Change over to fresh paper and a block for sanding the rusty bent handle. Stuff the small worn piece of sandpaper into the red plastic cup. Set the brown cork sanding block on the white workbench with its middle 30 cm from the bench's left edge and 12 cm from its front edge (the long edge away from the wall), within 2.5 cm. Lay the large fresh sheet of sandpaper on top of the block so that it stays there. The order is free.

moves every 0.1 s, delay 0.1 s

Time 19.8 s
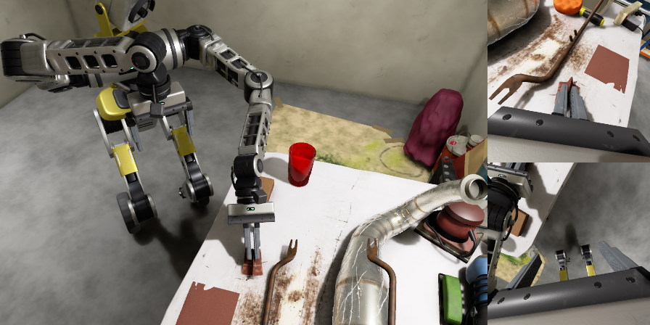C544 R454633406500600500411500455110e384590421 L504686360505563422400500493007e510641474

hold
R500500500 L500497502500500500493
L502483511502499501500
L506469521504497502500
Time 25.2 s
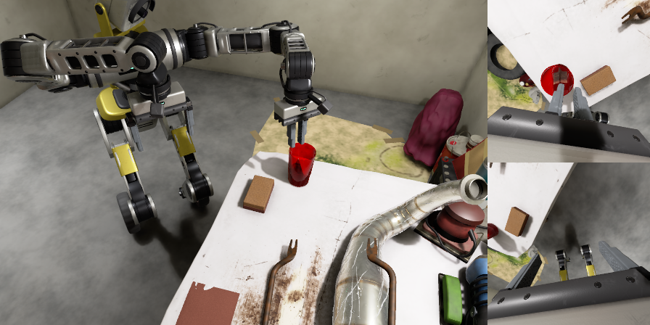C544 R454633406500600500411500455110e384590421 L532656427505599487408499460019e530618504

L483502491499517500540e498499496
L483501491498517500527e498497495
L482501491498517500500
L482504492498517500500
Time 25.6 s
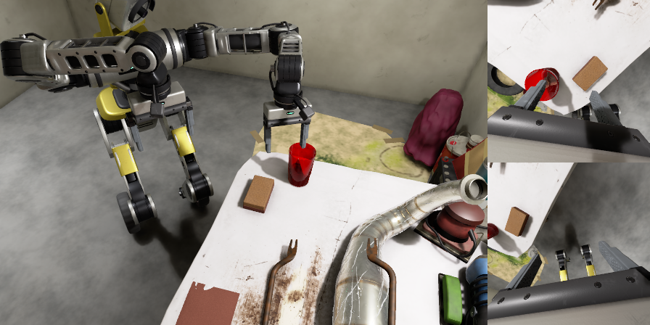C544 R454633406500600500411500455110e384590421 L525656423501599484401499486087e529617502

L482507491498517500500
L482514491498517500500
L482522491498517499500
L484528493498514499500
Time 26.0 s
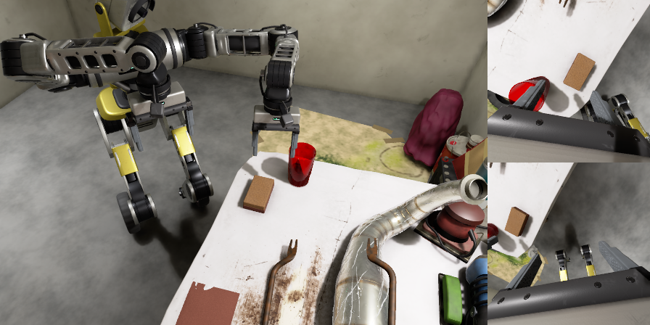C544 R454633406500600500411500455110e384590421 L516661419497598481401499512087e528620499

L486531494499511500500
L489529495499508501500
L491524496499507500500
L494514497
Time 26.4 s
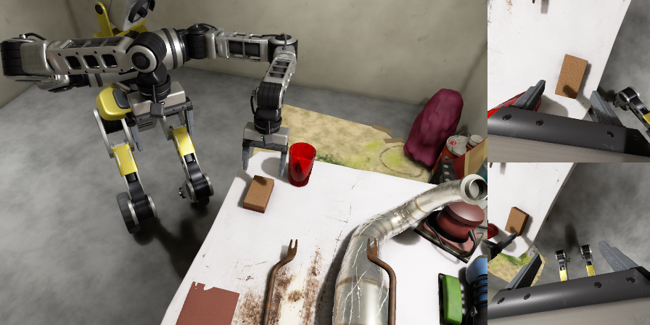C544 R454633406500600500411500455110e384590421 L511674417494598480404500528087e528626498

L497506499
hold
L501500500
L501500500500501500500
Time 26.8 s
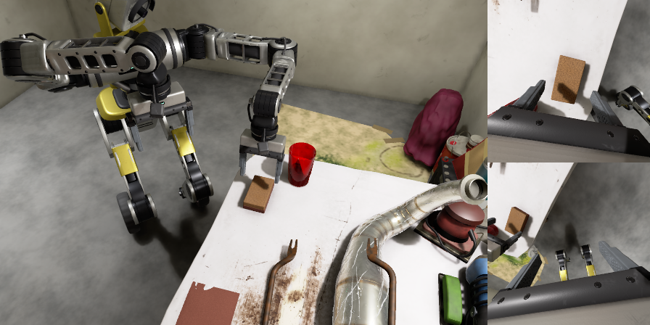C544 R454633406500600500411500455110e384590421 L510676416494598480404500530087e528627498

L500500500
hold
L500502499
L499512497
